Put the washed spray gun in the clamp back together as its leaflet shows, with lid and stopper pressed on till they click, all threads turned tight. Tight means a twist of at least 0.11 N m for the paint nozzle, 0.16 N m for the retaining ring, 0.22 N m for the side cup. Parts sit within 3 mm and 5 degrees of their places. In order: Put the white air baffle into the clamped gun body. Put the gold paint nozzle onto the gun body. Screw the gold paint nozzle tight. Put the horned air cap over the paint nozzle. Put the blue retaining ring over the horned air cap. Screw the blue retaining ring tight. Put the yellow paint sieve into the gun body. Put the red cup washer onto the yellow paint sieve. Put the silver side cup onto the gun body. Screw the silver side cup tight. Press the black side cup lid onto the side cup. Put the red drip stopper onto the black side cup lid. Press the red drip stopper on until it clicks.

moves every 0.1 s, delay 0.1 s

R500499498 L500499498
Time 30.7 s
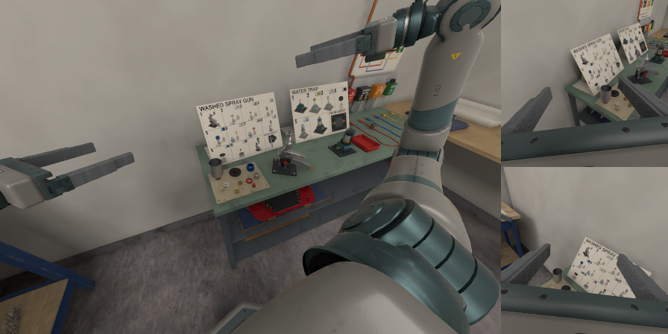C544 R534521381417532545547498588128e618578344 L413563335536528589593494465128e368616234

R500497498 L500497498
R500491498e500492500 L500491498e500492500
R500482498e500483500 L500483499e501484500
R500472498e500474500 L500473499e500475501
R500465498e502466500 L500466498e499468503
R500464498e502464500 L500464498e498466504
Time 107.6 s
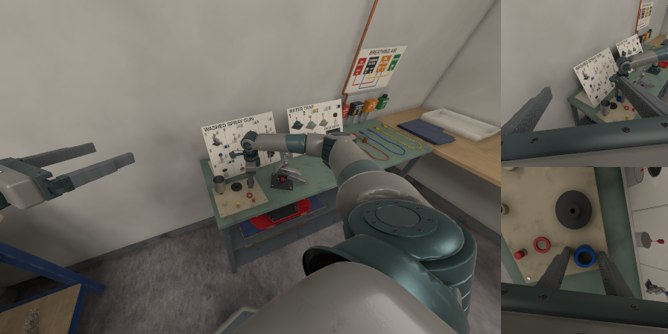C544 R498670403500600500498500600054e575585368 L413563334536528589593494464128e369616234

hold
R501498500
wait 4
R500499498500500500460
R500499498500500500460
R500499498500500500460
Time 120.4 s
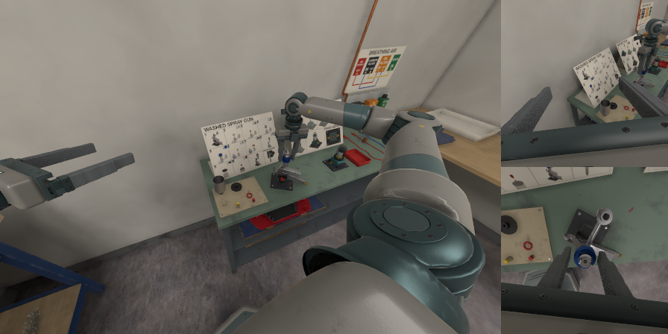C544 R540629405499600501593500536051e611561355 L413563334536528589593494464128e369616234

R500499499500423500500
R499499499500424500500
R499498499501424500500
R500498498501423500500e499499501
R500498498501423500500
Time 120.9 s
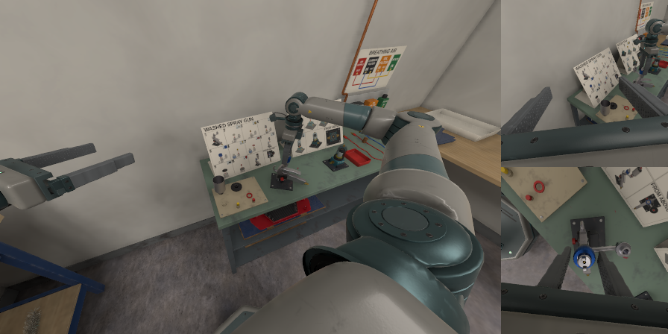C544 R540629405499600501520499598051e611562354 L413563334536528589593494464128e369616234

R500498498500423500500
R500499499500423500500
R500499499500423500500
R500499499500423500500
R500498498500423500500e498498502
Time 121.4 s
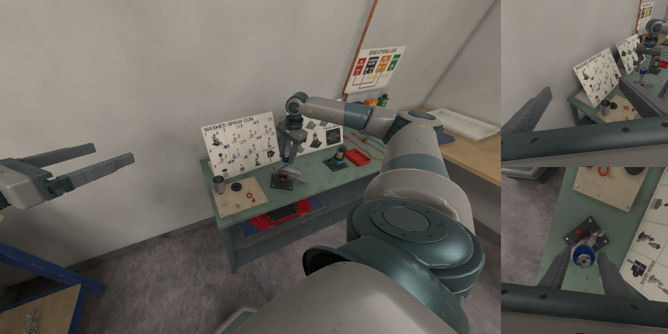C544 R541629405499600500435499576051e611561354 L413563334536528589593494465128e369616234

R500498498500423500500
R500498498500424500500
R500498498500427500500
R499499498500446500500
R499499499501467500500
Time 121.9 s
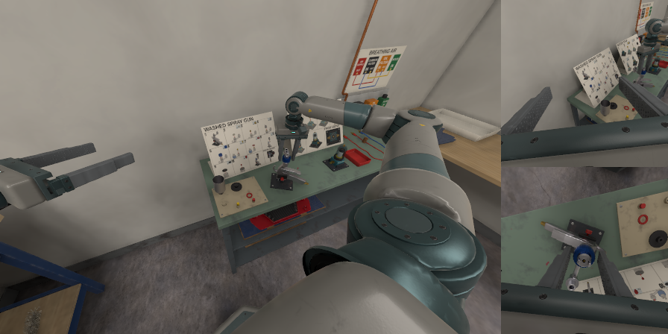C544 R541629405499600499402499481051e610561355 L413563334536528589593494464128e369616234

hold
hold
R500498498500499500500
hold
R500498498500500500460
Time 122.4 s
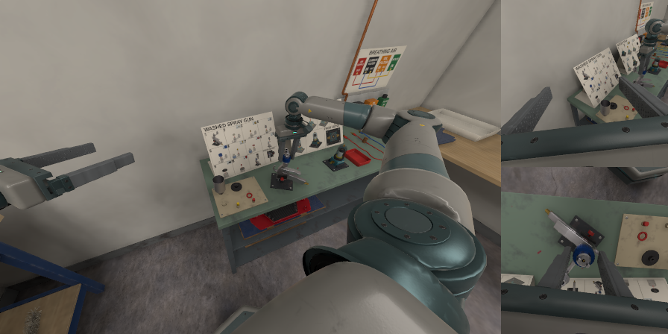C544 R540629405499600500405499468051e610561355 L413563334536528589593494464128e369616234

R500499499500500500460
R500499499500500500460
hold
R499499499500504500500
R499499499500523500500
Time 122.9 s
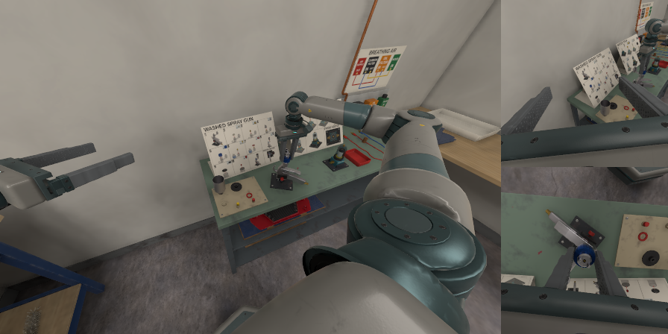C544 R541629405499600500405499468039e610561355 L413563334536528589593494464128e368616234

R499499499500544500500
R499499499500563500500
R499499499500572500500
R499499499499576500500
R499499499499577500500e499499501
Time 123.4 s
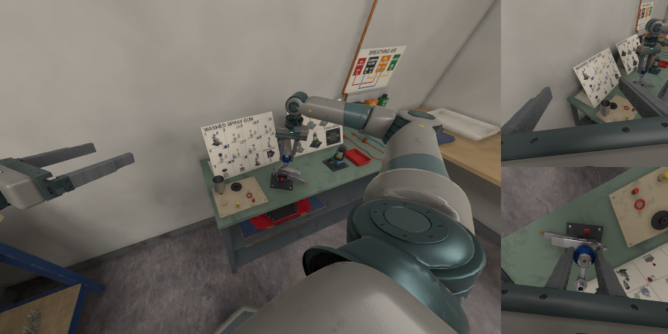C544 R541629405499600500405499530039e610561355 L413563334536528589593494465128e368616234

R499499499499577500500
R499499499499577500500
R499499499499577500500
R499499499499577500500
R499499499499578500500
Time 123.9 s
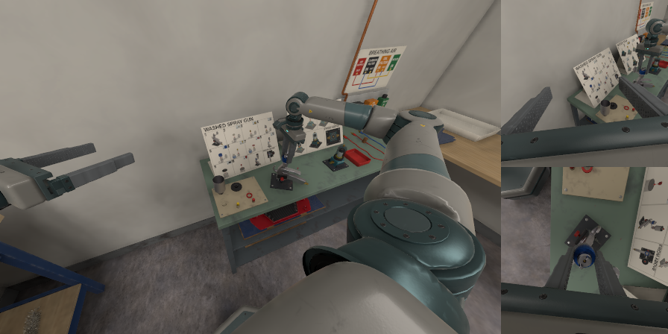C544 R541629405499600501484499599039e611561355 L413563334536528589593494465128e368616234

R499499499499578500500
R499499499499578500500
R499499499499577500500
R499499499499577501500e498498502
R499499499499577501500
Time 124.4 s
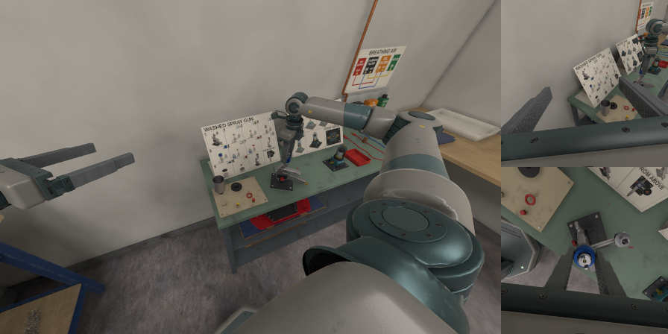C544 R541629405500600501575500566039e611562355 L413563334536528589593494464128e368616234

R499499499499578501500
R499499499499578501500
R499499499499578501500
R499499499500577501500
R499499499500577500500
